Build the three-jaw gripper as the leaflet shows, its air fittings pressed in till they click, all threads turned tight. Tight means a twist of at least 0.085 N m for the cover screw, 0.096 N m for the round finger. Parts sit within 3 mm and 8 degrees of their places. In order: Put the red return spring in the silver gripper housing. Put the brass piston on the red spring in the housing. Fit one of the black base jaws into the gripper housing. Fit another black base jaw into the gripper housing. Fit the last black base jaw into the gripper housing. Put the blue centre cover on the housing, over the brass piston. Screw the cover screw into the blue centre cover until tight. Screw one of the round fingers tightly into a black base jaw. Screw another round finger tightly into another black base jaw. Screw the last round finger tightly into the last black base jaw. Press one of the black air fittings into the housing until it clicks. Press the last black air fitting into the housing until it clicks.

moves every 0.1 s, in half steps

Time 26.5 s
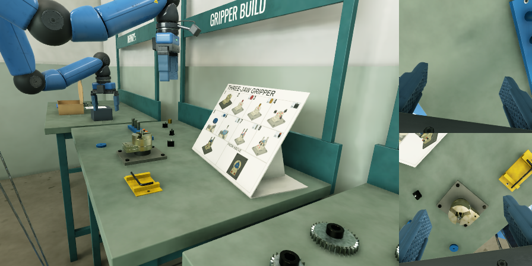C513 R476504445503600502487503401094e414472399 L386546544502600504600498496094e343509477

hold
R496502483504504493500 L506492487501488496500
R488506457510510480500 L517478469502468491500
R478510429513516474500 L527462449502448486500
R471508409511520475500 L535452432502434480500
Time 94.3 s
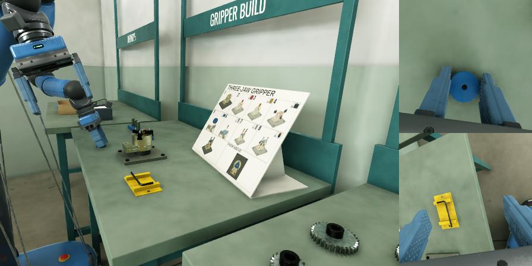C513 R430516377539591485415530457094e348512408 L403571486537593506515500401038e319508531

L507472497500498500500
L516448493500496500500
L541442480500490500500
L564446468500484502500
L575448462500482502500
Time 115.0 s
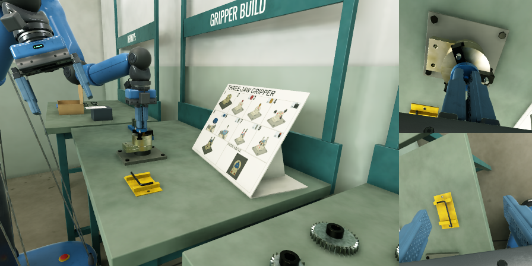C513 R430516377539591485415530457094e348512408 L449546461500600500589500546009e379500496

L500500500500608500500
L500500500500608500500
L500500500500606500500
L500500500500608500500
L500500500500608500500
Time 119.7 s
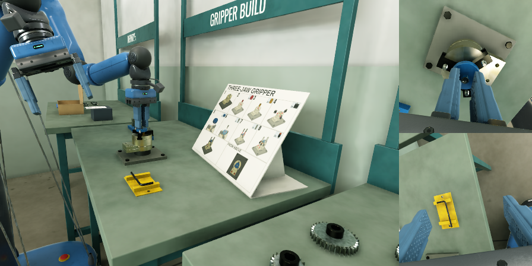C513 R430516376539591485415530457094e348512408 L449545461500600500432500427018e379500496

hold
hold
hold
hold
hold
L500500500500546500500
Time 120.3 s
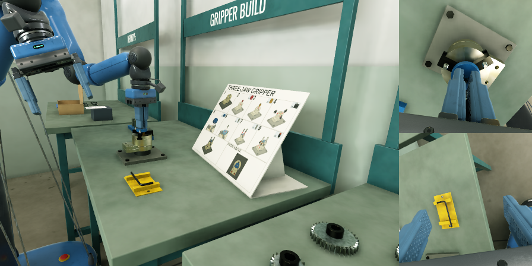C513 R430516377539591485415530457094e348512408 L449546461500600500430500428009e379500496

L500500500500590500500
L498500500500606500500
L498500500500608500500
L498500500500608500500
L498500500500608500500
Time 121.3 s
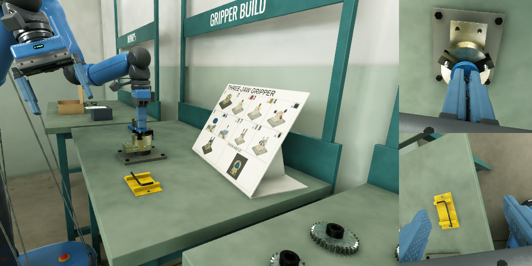C513 R430516377539591485415530456094e348512408 L449546461501600500467500594008e378501496

L498500500500608502500
L500500500500608500500
L500500500500608500500
L500500500500608500500
L500500500500608500500
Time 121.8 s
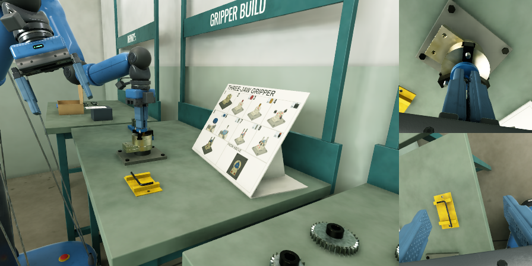C513 R430516377539591485415530457094e348512408 L449546461500600500564500577008e378500496

L500500500500608500500
L500500500500606500500
L500500500500606500500
L500500500500608500500
L500500500500608500500
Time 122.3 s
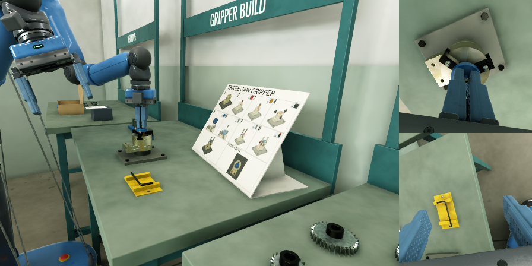C513 R430516377539591485415530457094e348512408 L449546461500600500599500486008e379500496

L500500500500608500500
L500500500500608500500
L500500500500608500500
L500500500500608500500
L500500500500606500500
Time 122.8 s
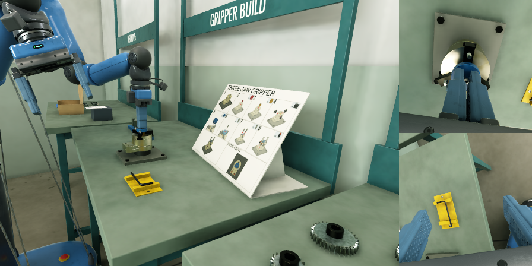C513 R430516376539591485415530457094e348512408 L449546461500600500539500408008e379500496

L500500500500608500500
L500500500500600500510
L500500500500564500500
L500500500500526500500
hold
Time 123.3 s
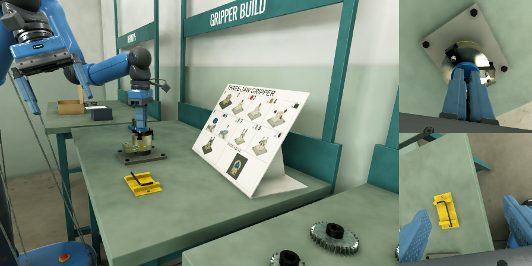C513 R430516376539591485415530457094e348512408 L449546461500600500480500402008e379500496

hold
hold
hold
hold
hold
hold
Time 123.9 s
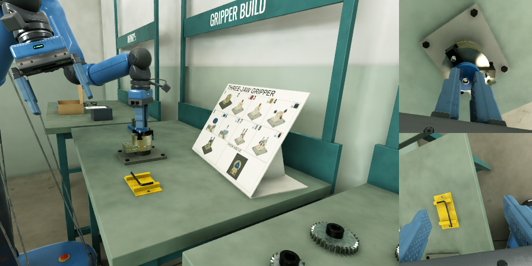C513 R430516377539591485415530457094e348512408 L449546461500600500480500402018e379500496

L498500500500456500500
L498500500500410500500
L500500500500394500500
L500498502500392500500
L500498502500392500500
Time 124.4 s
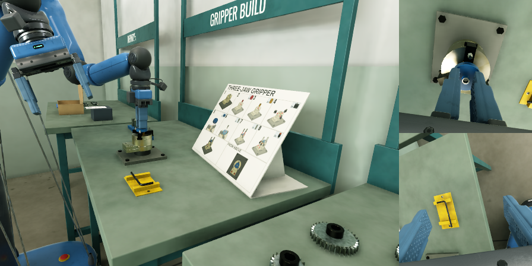C513 R430516376539591485415530457094e348512408 L449546461500600500560500420018e379500496

L500500500500392500500
L500500500500392500500
L500500500500392500500
L500500500500394500500
L498500500500392500500
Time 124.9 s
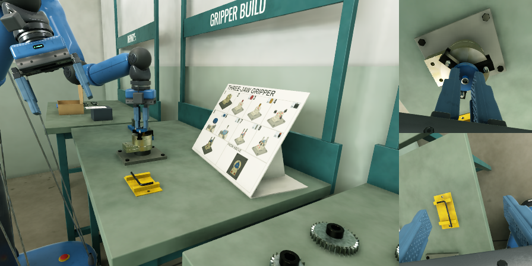C513 R430516376539591485415530457094e348512408 L449546461500600500599500510018e379500496

L498498500500392500500
L500498500500394500500
L500498500500392500500
L500500500500392500500
L498500500500392500500
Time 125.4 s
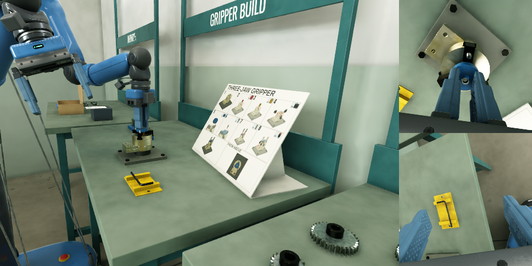C513 R430516376539591485415530457094e348512408 L449546461500600500543500590018e378500496

L498500500500392500500
L500500500500394500500
L500500500500394500500
L500498500500392500500
L500498500500392500500
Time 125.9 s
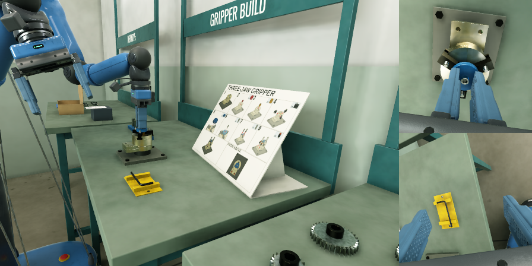C513 R430516377539591485415530457094e348512408 L449546461500600500445500584018e378500496

L500500500500392500500
L500500500500392500500
L500500500500392500500
L500500500500392500500
L500500500500394498500
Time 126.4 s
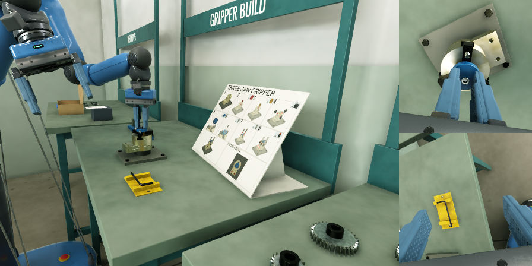C513 R430516376539591485415530457094e348512408 L449546461500600500400500496018e379500496

L500498500500392498500
L500500500500392500500
L500500500500400500482
L500500500500436500500
L500500500500474500500
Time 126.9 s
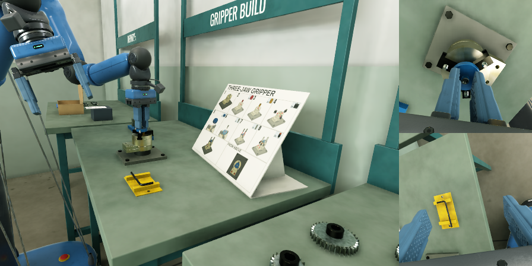C513 R430516376539591485415530457094e348512408 L449546461500600500433500426017e379500496

hold
hold
hold
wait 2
L498498500500546500500
L498498500500590500500
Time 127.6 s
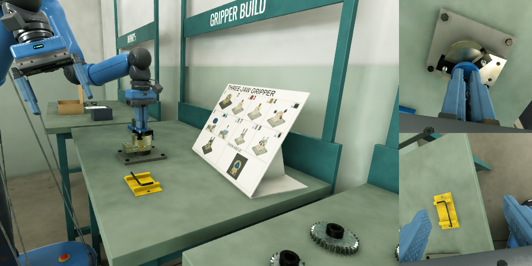C513 R430516376539591485415530457094e348512408 L449546461500600500418500443009e379500496

L498498500500606500500
L498498500500608500500
L498498500500608500500
L498498500500608500500
L498498500500608500500
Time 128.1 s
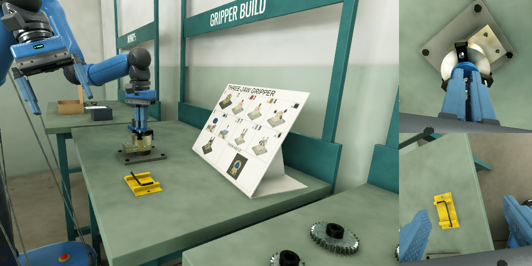C513 R430516377539591485415530457094e348512408 L449546461500600500408500540009e378500496

L498498500500608500500
L498498500500608502500
L498498500500606502500
L498498500500608500500
L498498500500608500500
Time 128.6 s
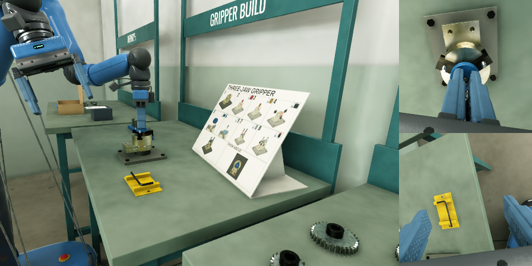C513 R430516377539591485415530457094e348512408 L449546461500600500487500599009e378501496

L498500500500608500500
L498500500500608500500
L498500500500606500500
L498500500500608500500
L500500500500608500500
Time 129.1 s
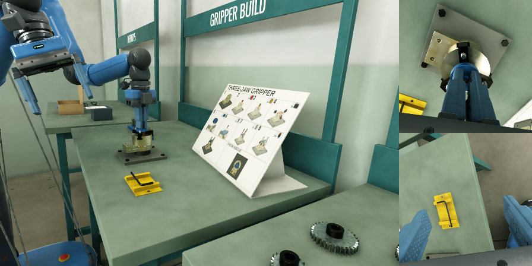C513 R430516377539591485415530456094e348512408 L449546461500600500578500563009e378501496

L500500500500608500500
L500500500502608500500
L500500500502608500500
L500500500500606500500
L498500500500606500500
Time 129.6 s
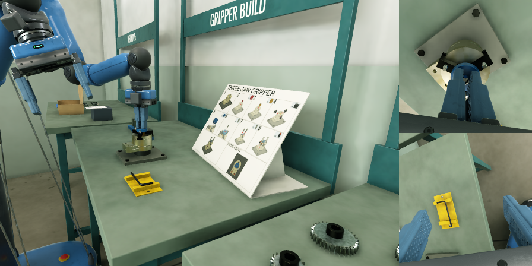C513 R430516377539591485415530457094e348512408 L449546461500600500594500467009e378500496

L498500500500608500500
L498500500500608500500
L500500500500608500500
L500500500500608500500
L500500500500608500500
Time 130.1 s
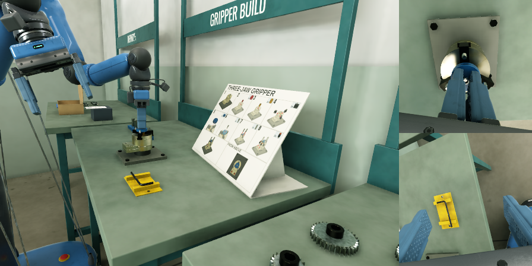C513 R430516376539591485415530457094e348512408 L449546461500600500520500402009e378500496

L500500500500600500510
L498500500500564500509
L498500500500526500500
hold
L500498500
hold
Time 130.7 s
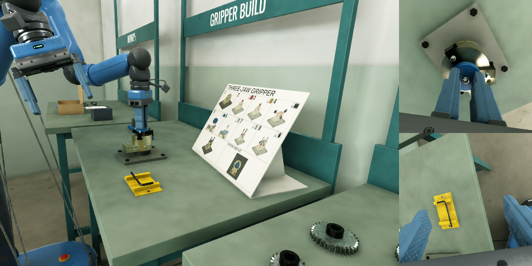C513 R430516376539591485415530457094e348512408 L449546461500600500480500402018e378501496

hold
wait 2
L500500500500454500500
L500500500500410500500
L500498500500394500500
L500498502500392500500
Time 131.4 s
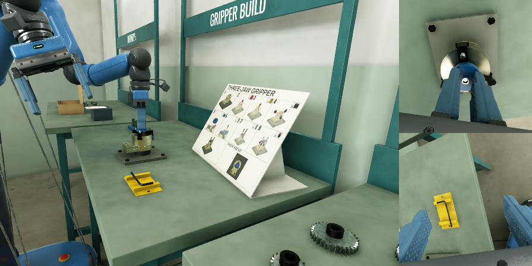C513 R430516377539591485415530457094e348512408 L449546461500600500534500406018e378501496

L500500502500392500500
L500500500500392500500
L500500500500394500500
L498498500500394500500
L498498500500392500500
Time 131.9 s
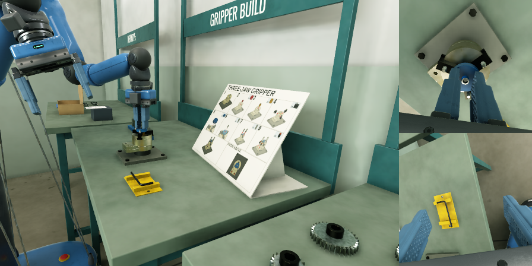C513 R430516377539591485415530457094e348512408 L449546461500600500598500479018e378501496

L500500500500392500500
L500500500500392500500
L500500500500392500500
L500498500500392500500
L498498500498392500500
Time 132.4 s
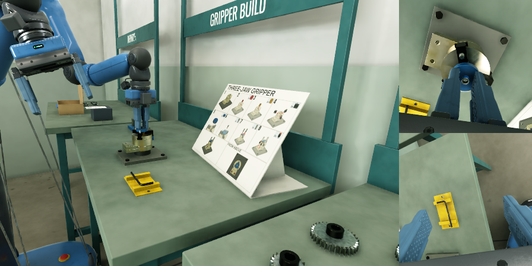C513 R430516377539591485415530457094e348512408 L449546461500600501568500573018e378500496

L498500500498392500500
L500500502500392500500
L500498500500392500500
L500498500500394500500
L500500500500394500500
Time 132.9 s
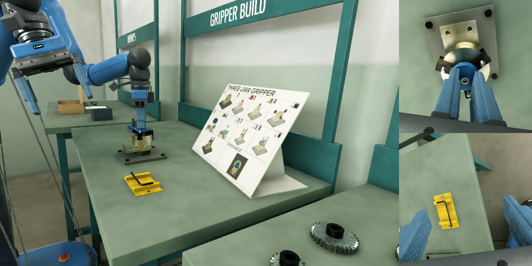C513 R430516377539591485415530457094e348512408 L449546461500600500473500596018e378501496

L500500500500392500500
L500500498500392500500
L500498500500392500500
L500498500500392500500
L500500500500392500500
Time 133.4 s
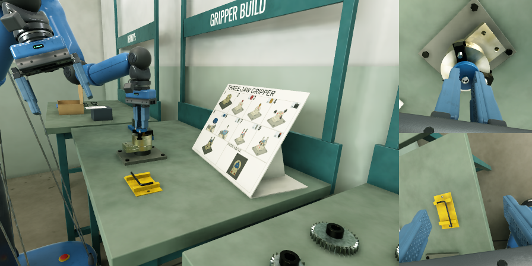C513 R430516376539591485415530457094e348512408 L449546461500600500404500527018e379500496

L500500500500392500500
L500500500500392498500
L500500500500392498500
L498500500500400500482
L500498500500436500500
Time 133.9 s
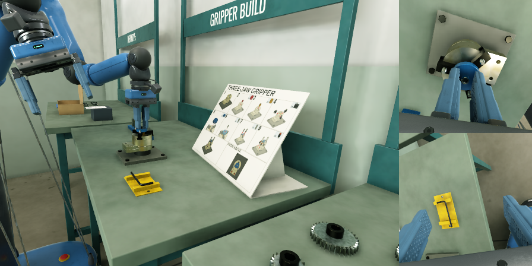C513 R430516376539591485415530457094e348512408 L449546461500600500426500433018e379500496

L500498500500474500500
hold
hold
hold
hold
L498500500500546500500
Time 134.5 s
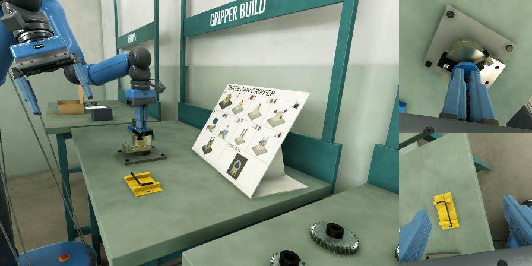C513 R430516377539591485415530457094e348512408 L449546461500600500434500425008e379500496

L498500500500592500500
L498500500500606500500
L498500500500606500500
L498500500500608500500
L498500500500608500500
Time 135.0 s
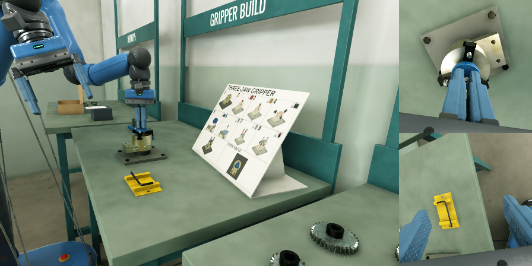C513 R430516377539591485415530457094e348512408 L449546461500600500401500511008e378500496

L498500500500608500500
L498500500500608502500
L498500500500606502500
L498500500500606500500
L498500500500608500500
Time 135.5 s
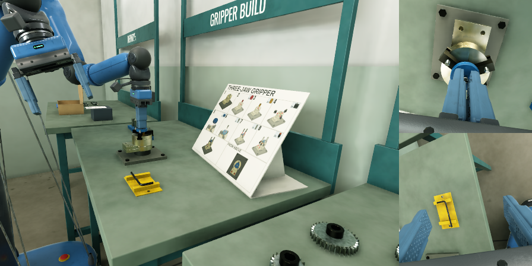C513 R430516377539591485415530457094e348512408 L449546461500600500457500590008e378501496

L498500500500608500500
L498500500500608500500
L498500500500608502500
L500500500500610502500
L500500500500610500500
